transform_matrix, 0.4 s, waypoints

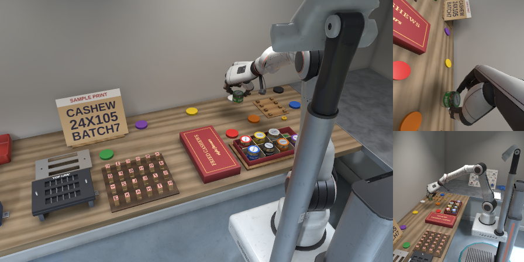R 726 -112 128, 41 -31 -86, 61 79 1, 26, tips 21 34 176, 21 99 178, 9 62 92, -14 59 82, -30 58 74. Camera -435 537 914, 74 -29 -61, -35 -93 1
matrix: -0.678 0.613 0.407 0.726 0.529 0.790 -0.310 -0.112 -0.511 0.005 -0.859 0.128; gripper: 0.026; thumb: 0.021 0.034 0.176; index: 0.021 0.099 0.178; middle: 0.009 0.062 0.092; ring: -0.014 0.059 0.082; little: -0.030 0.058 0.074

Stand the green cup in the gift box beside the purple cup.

matrix: -0.621 0.697 0.360 0.640 0.602 0.717 -0.351 -0.155 -0.502 -0.001 -0.865 0.134; gripper: 0.012; thumb: 0.022 0.043 0.175; index: 0.022 0.090 0.177; middle: 0.009 0.064 0.089; ring: -0.014 0.061 0.079; little: -0.031 0.060 0.073
